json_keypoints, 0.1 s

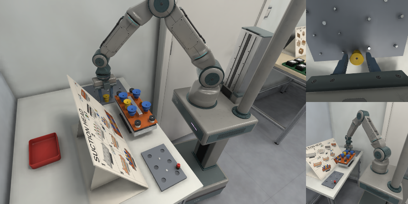R 540 -183 37, 0 0 -100, -99 -17 0, 45. Base. Camera 586 590 621, -30 -72 -63, -94 33 7
{"arm": {"points": [539.3, -182.9, 157.0, 571.7, -178.0, 37.0, 507.4, -188.9, 37.0]}, "base": [0.0, 0.0, 0.000]}

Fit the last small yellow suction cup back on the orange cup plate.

{"arm": {"points": [539.4, -183.0, 156.8, 549.8, -181.8, 36.8, 529.6, -185.2, 36.8]}, "base": [0.0, 0.1, 0.000]}
